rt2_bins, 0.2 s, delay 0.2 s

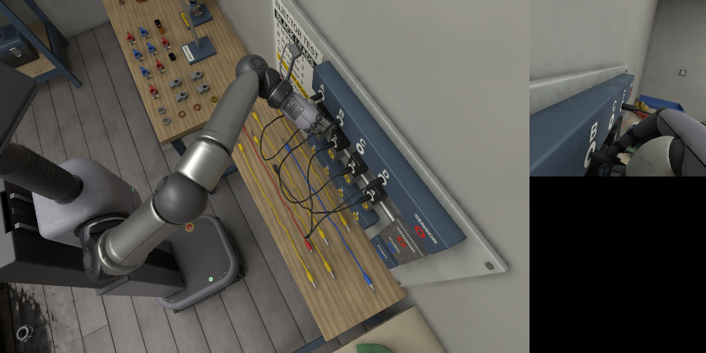R 627 -142 1231, 65 -26 -71, -11 -96 25, 1, tips 10 30 104, 13 50 105, 6 38 53, -8 36 47. Base. Camera 375 -426 1819, 10 38 -92, 89 -45 -8

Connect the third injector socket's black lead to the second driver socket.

0 129 128 127 118 128 127 255 128 128 128 128 128 128 128 128 128 128 128 128 128 128 128
